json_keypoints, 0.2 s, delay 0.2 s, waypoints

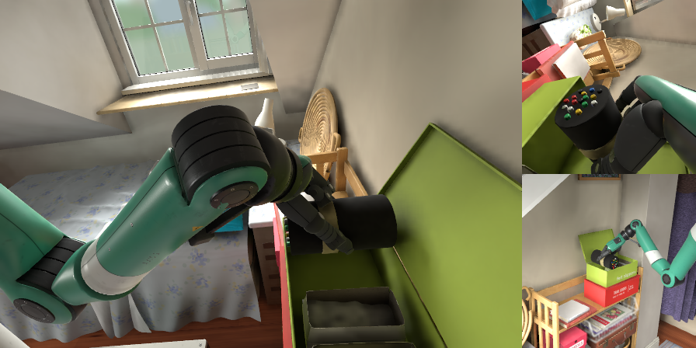R 675 41 281, 62 -2 -79, 4 100 0, 58, tips 21 6 154, 22 112 155, 9 56 78. Camera 591 -279 586, -6 84 -54, 99 -1 -13
{"arm": {"points": [601.6, 44.0, 375.6, 674.0, 2.2, 281.1, 676.8, 79.8, 280.9], "thumb": [21.2, 6.1, 153.7], "index": [22.1, 112.2, 155.4], "middle": [8.7, 56.0, 78.5]}}

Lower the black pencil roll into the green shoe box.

{"arm": {"points": [602.6, 41.6, 351.6, 675.2, 10.2, 256.3, 675.5, 71.8, 256.2], "thumb": [21.8, 36.1, 151.7], "index": [23.3, 83.7, 154.4], "middle": [8.7, 56.0, 78.4]}}
